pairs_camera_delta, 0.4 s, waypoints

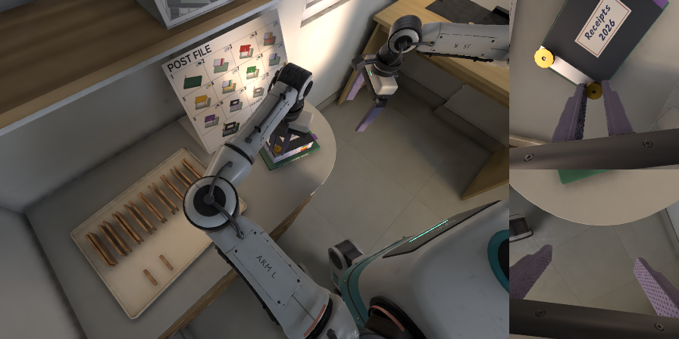R 327 -188 756, -4 45 89, -6 -89 45, 121. L 70 -65 713, -5 45 89, 94 32 -12, 23. Camera 1507, 5 -45 -89

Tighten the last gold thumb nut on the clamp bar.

R: position x=+0 y=+0 z=+0 | L: position x=-1 y=+0 z=+0 rotation rx=-0.1 ry=+0.2 rz=+0.5 grip=+15
